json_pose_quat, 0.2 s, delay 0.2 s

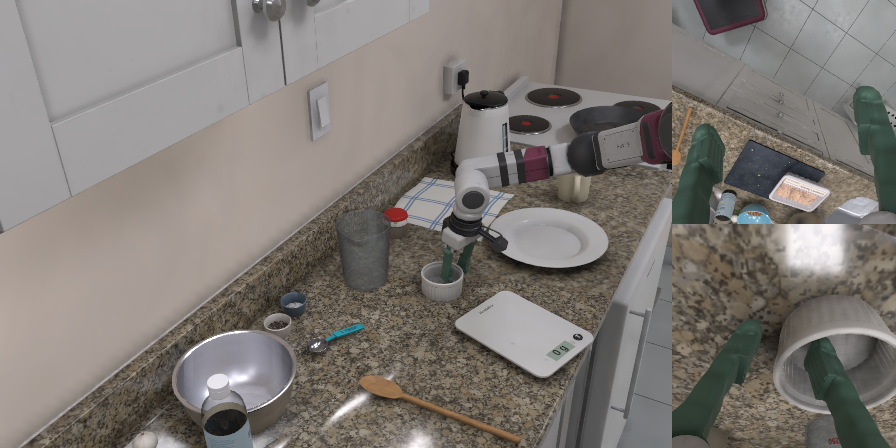R 338 -529 945, 8 -15 -98, 87 50 0, 36. L 270 288 1355, 0 0 -100, 0 100 0, 100. Camera 798 645 1803, -15 -85 -50, -98 20 -6
{"right": {"position": [0.338, -0.529, 0.945], "rotation": [0.074, 0.499, 0.862, -0.045], "gripper": 0.036}, "left": {"position": [0.270, 0.288, 1.355], "rotation": [0.001, 0.000, 1.000, -0.002], "gripper": 0.100}}

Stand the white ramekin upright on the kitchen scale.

{"right": {"position": [0.338, -0.528, 0.945], "rotation": [0.075, 0.499, 0.862, -0.045], "gripper": 0.000}}
